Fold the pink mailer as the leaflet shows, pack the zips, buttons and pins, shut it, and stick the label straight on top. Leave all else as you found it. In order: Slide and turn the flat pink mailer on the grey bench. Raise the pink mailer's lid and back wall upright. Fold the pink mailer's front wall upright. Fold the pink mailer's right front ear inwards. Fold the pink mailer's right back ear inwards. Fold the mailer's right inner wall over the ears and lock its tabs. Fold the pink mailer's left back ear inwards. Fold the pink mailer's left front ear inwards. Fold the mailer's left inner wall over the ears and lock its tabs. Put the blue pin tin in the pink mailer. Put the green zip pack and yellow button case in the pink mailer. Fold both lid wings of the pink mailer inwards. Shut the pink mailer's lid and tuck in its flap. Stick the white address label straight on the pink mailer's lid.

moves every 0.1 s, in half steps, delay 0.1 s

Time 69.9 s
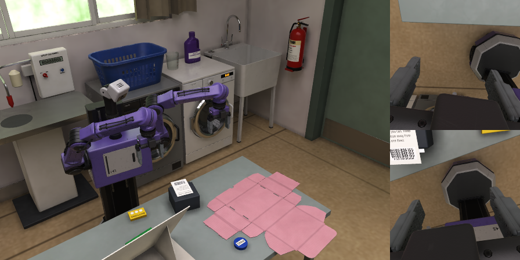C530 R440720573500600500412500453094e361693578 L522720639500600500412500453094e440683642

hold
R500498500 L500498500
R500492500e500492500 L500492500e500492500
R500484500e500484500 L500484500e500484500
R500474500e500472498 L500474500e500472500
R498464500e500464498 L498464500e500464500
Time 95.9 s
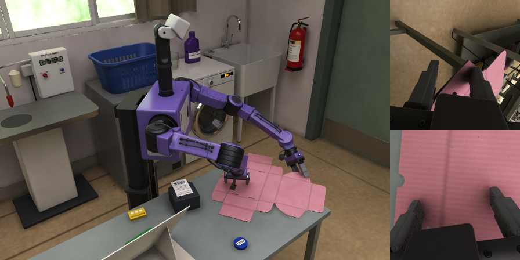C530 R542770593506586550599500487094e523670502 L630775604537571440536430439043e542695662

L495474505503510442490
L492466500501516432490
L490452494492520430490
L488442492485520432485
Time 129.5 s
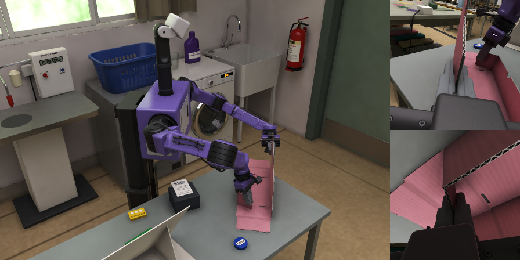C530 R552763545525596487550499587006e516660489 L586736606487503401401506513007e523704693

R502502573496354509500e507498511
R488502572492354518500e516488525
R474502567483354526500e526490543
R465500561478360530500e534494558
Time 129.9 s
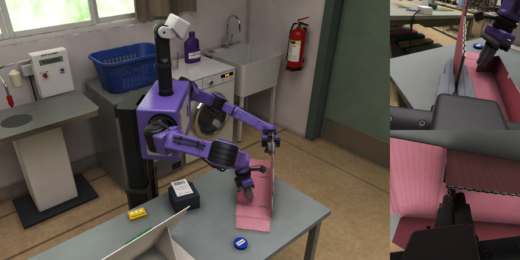C530 R553763557524597505472502596006e517660491 L586736606487503401401506513007e523704693

R463502547477384524500e530500553 Le499506496
R470502531481414517500
R483502516486448509500
hold
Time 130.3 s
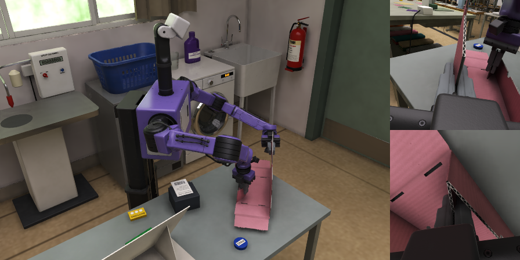C530 R547763565507600506418502558006e520660497 L587736606487503401401506513007e522704693

hold
R502500502494496499500
R518500490503534493500
R535500472513578485500e483496469
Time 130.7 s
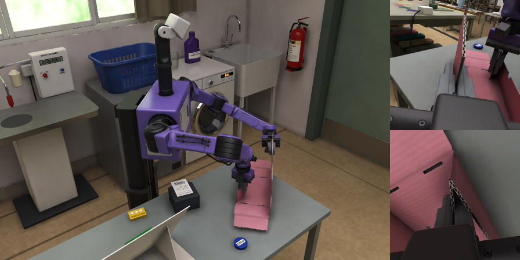C530 R547763565506600505414502552006e521659498 L587736606487503401401505513007e522705693

R545500455523614474500e473498453
R546498440526634468500e467506444
R536498432520642471500e474506457
R521500430512642481500e484506475
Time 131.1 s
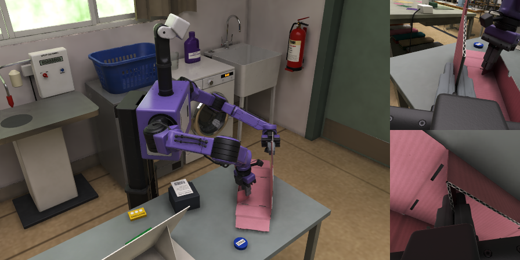C530 R552763560519598507450504587006e518659493 L586736606487505401401506513007e522704693

R510502436508626490500e491506486
R502502446503604495524e497504495
R500504463501572496500e500506500
R499500478500544498500
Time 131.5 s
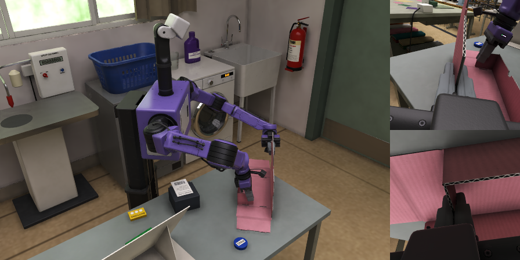C530 R554763550528596495519500598011e515660489 L586736605487505401401506513007e522704693

R492480490500526498500
R485454495502522500500
R481438488509542504500
R480434476519566510510e466462467
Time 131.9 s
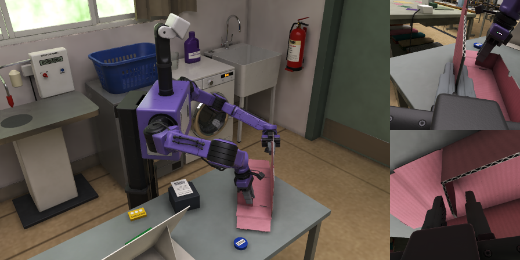C530 R552759547527596489542499591030e514656488 L587736606487504401401506513007e522704693

R492450465533584519500e448482442
R507470457547590526500e434506427
R522488452560590531500e428530424
R534498449569588534500e422542425
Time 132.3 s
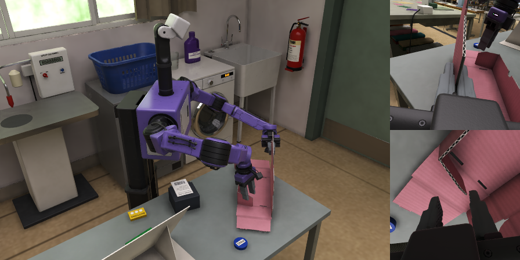C530 R550751543516599495573491568040e508654481 L587736606487504401401506513007e522705693

R540502448573586533500e426550437
R546502449573586533500e430554446
R548500448573586533500
R548500448570582529500
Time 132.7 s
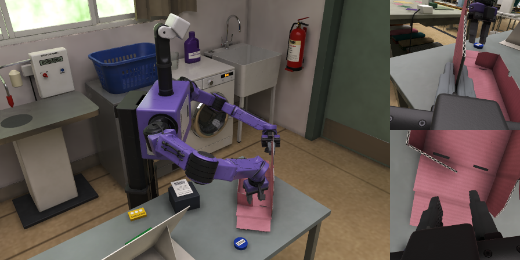C530 R555751535503596529597490522040e496661471 L587736606487504401401506513007e522704693

R536500459552560521500
R523500474
hold
hold
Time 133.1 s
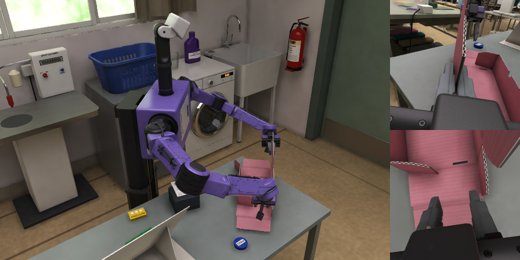C530 R562751528507582556599503483040e489668467 L587736606487504401401506513007e522704693

hold
hold
hold
Re493514497
R500500502e487526495
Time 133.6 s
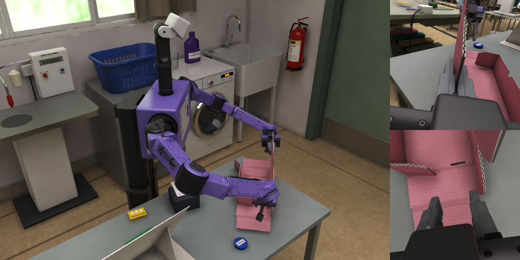C530 R562751528508582557598503482040e489668466 L587736606487504401401506513007e522704693

Re482536494
Re483542496
Re481542496
hold
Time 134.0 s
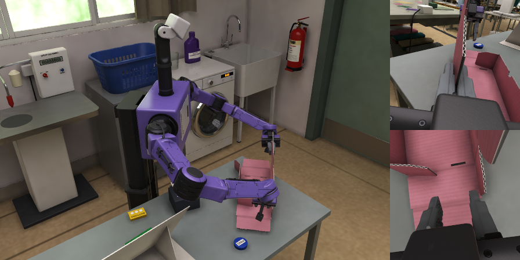C530 R562751528507582557598503483040e487673466 L587736606487504401401506513007e522705693

R502502498
hold
hold
hold
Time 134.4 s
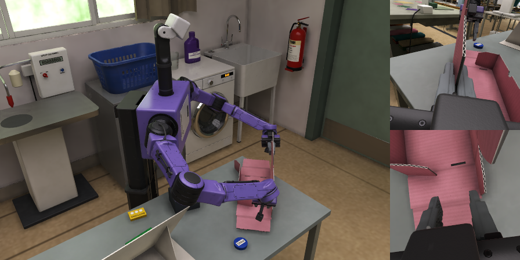C530 R562751528508582557598503483040e486676466 L587736606487504401401506513007e522704693

R531510501501502504500e526514515
R559522505501502506500e552524531
R573536514e565534543
R568548521e566532547
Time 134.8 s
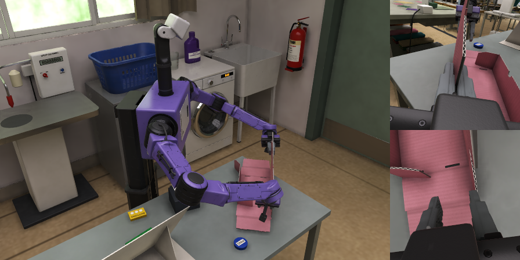C530 R567753528506582557598505482040e489678467 L586736606487504401401506513007e522705693

R550558530e553534543
R530560534500500500476
R516548527
hold
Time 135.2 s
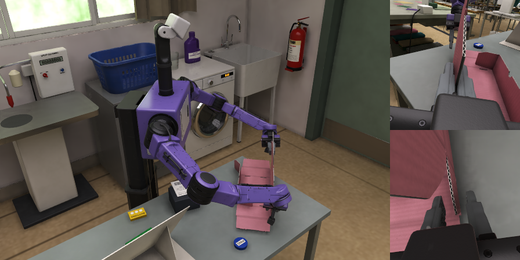C530 R574761533505582557598506482018e498683474 L587736606487504401401506513007e522704693

hold
R502504502500500500484
hold
hold
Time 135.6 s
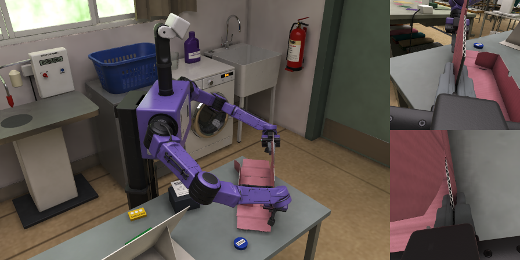C530 R575764534505582557598506482006e500685476 L587736606487504401401506513007e522704693

hold
R500502500500506500500
R490502502498528498500
R481502506496552499500 L498508500498500502500
R474502510496568499500 L496508501
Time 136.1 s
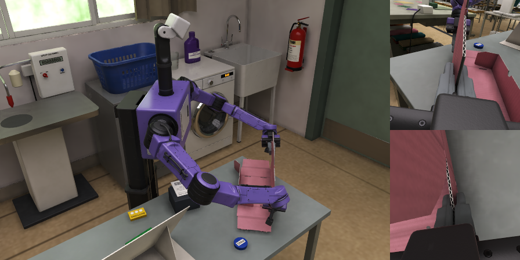C530 R574763534510582556597505475006e499684475 L587736606487504401401506513007e522704693

R472502514496574499500
R471502517496576499500 L497508503497500503500
R474502520496574501500
R475502524498570500500 L499506504
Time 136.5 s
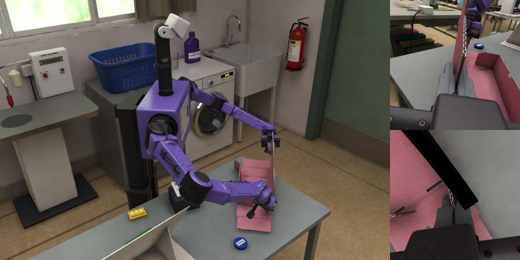C530 R570763536533583545579503438006e492678469 L586736606488503401401506512007e522705693

R479502525498568502500 L499506504497500503500
R484504528498572500500 L499506504
R487504534496582501500 L499506506496500501500
R490504539496594501500 L497504507494500501500
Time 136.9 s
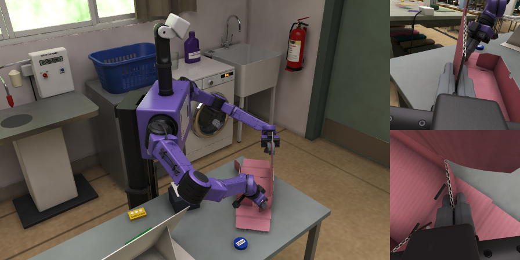C530 R566763541549583526544502410006e491679469 L586736606488503401401506512007e522705693

R498502546496606501500
R503502551496616501500e581574588 L500504508495498503500
R509502549496614501500e588572607
R513502548496606501524e582568617
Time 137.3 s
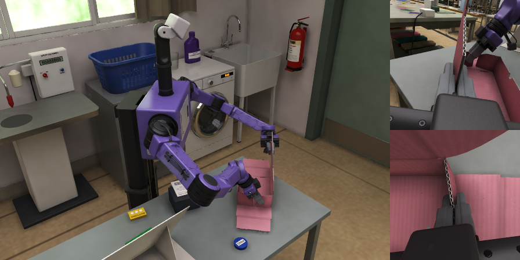C530 R565763547555584497493501400007e499686476 L586736606489501401401506511007e521705694

R519508555
R521516567500526500537
R526516572500490500500 L497506497502502502500
R529516567500472500500 L496510491508502500500
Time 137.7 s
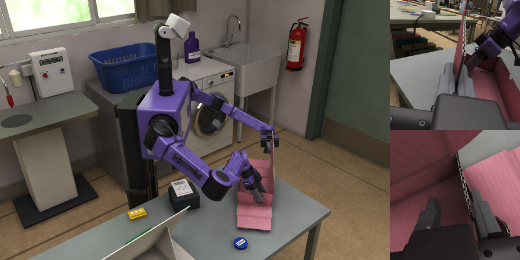C530 R568765556550584477459500409045e510695492 L586736607490500401401506510007e521705694

R535512554500466500500 L495512489
R535508539500468500500e509498514
R532506524500474500500 L499512494504500501500
R525504513502480500500 L499512496
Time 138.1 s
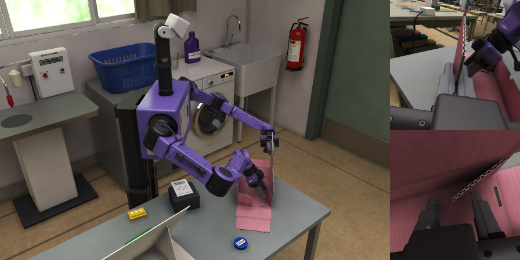C530 R574766565553584486476499403045e514695498 L586736606490503401401506511007e521705694

R517504504
R508502500
R481496498500494500500
R450488497500492500485
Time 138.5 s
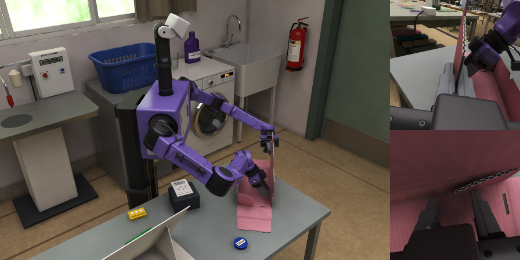C530 R575767565554584490481500402045e514695498 L586736606490503401401506510007e521705694

R435462484500492500500e475488452
R437432467500496500478
R448408452
R459400448
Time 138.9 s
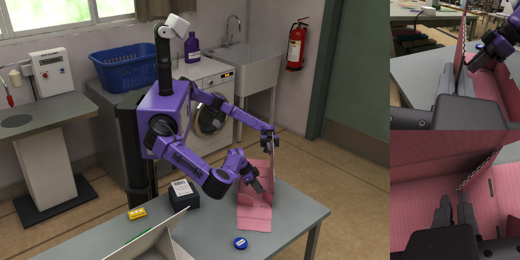C530 R566760563554583492485500401012e511693492 L586736606490503401401506510007e521705694

R472422457
R486454474
hold
hold
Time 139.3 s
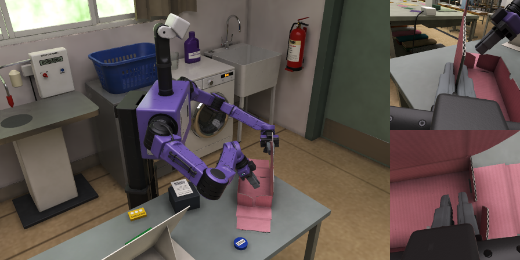C530 R561748557555583492485500401012e507686483 L586736606490503401401506510007e521705694

hold
hold
hold
R493494461502498502488e465494465
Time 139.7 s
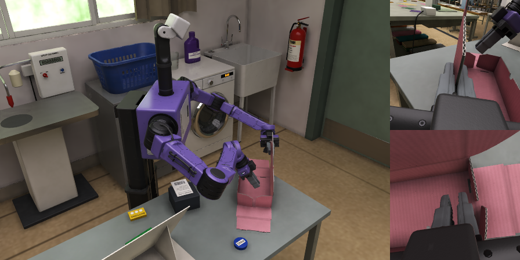C530 R561748556554584491484500401012e507685483 L586736606490503401401506510007e521705694

R486490421507498505500e429480430
R480496392519496510500e388470402
R476506382532492515500
R474520385546488522500
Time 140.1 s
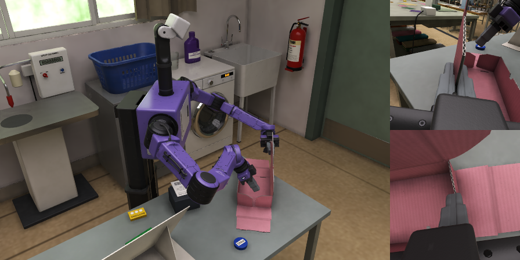C530 R559747545552586497486505401000e498683474 L586736606490503401401506510007e521705694

R473528389557486526500 L500512498
R474530393564484529500 L502510502497502503500
R476528395566486528500 L506506507493502504500
R480526394565488526500 L508504510489502505500
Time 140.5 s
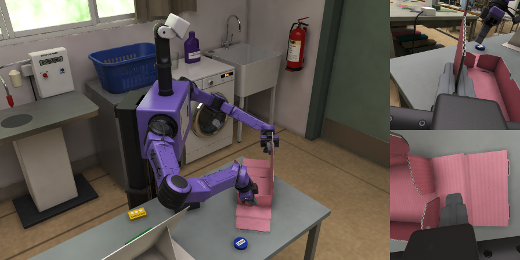C530 R553752528536589527491532406000e475676462 L586736606490502401401506511007e521705694

R483526395563488527500 L511502512487502505500
R482530404563488523500 L513498513485500505500
R483538418564486518500 L514496515483500506500
R489554443562490511500e532550513 L511496514
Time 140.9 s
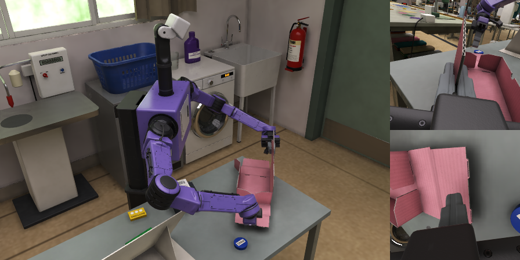C530 R549758509519577561489564424000e466675460 L588735609489494401401503511007e522706692

R495572470556492504500 L508498508490500502500
R503564514543496501500
R511540557
R514502573
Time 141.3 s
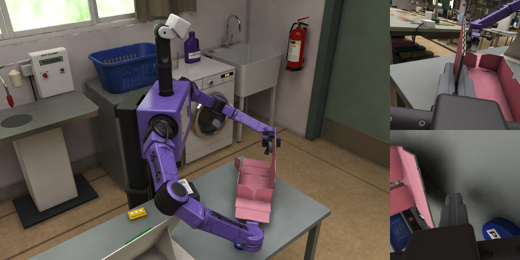C530 R548767507515559579490580441000e472683462 L589735610489491401401502511007e522707691

R513474565502500500520
R508452545 L499502496500500498500
R505440532500500500539 L497504488506500499500
R505434530 L496508480512500497500
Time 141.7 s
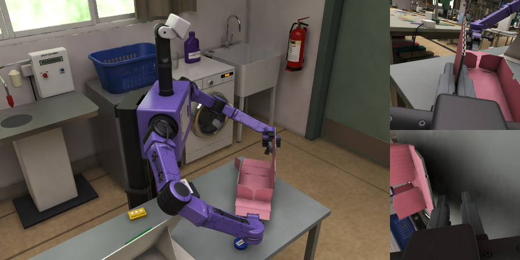C530 R550762517515558580490582443045e474683463 L589735609489493401401503511007e522707691

R506436534500500500520 L497508478514500497500
R508440543 L497510478516500496500
R510448555500500500511 L497512478516500496500
R512456573e509498502 L496512482514500497500
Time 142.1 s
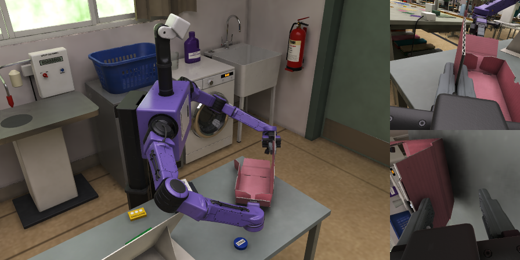C530 R551753522515558580490582443076e472680462 L588736606489499401401503511007e523706691

R516464589
R519474600
R522484606
R520496600498500500500 L495512497503502497500
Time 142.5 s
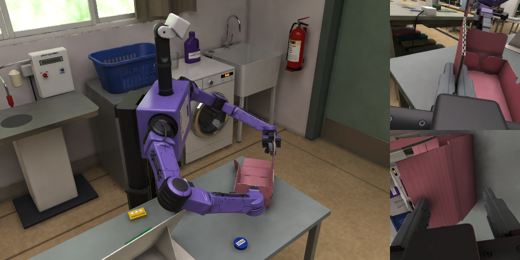C530 R553747536515558580490582443076e475679462 L588736605490503401401504510007e523704692

R517508586494500501496 L489512498503502493500
R513520569488500503500 L483512498502502489500
R510528553480500502500e548500520 L479512499502500489500
R506536538472500504500e548494520 L479512499502502489500
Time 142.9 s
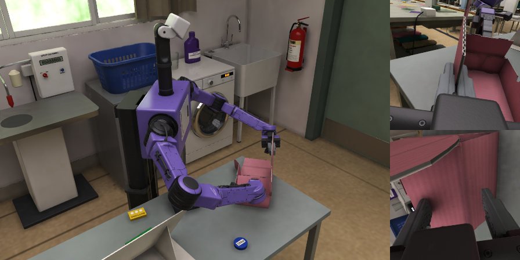C530 R556749550514561578489579440072e483681465 L587736605489503401401508511007e522704693

R505544523464502506493e552484523 L482512500502502489500
R507546511458504503500e555474525 L487512499500502492500
R511546502451508499500e555462525
R514540497447514491500e556460528
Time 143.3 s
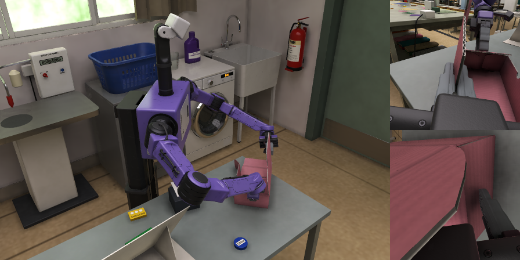C530 R557755554513575564487566426066e491679469 L584736606490502401402514511007e520705695

R518536496445516484496 L497510497
R521534493446518477500
R523532491445516475493
R524528488445514473500
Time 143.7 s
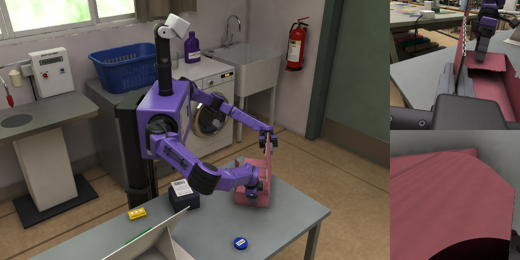C530 R558761554524589538484542411055e500673473 L584736606490502401402514511007e520705695

R524522486444512472490
R521516485447510473500e548510549
R517508484452506478488
R511506485460504486500
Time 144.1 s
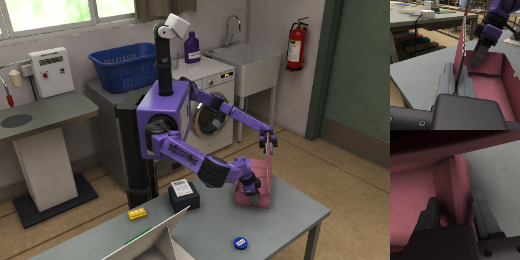C530 R561764551538592509483516403035e508671480 L584736605490502401402514511007e520705695

R507504486470502492490
R503502485481502498487
R499500488490500500490
R499500486492500502490
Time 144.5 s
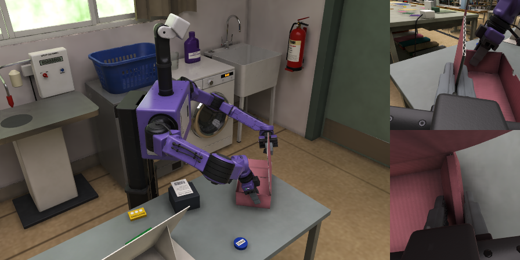C530 R562764550542591495482503402025e512672485 L584736606490502401402514511007e520705695

R499502486492500500490
R500502490492500502490
R500502492492500502490
R501500496492500502491
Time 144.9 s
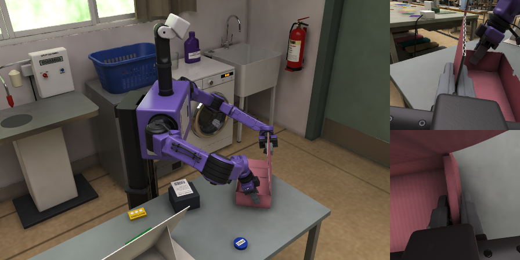C530 R562764549543590496482504402017e511671484 L584736606490502401402514511007e520705695

R501502496492500502492
R501502496492500502492
R502502498492500502492
hold
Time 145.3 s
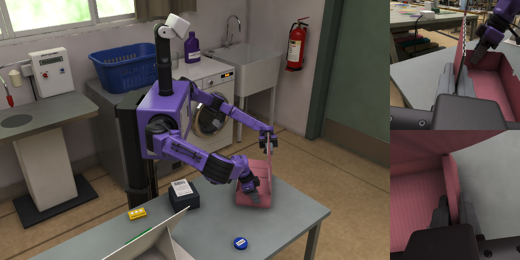C530 R561764549542590495482503402015e512671484 L584736606490502401402514511007e520705695

hold
hold
R502502498496498501510
R502502498496498501507
hold
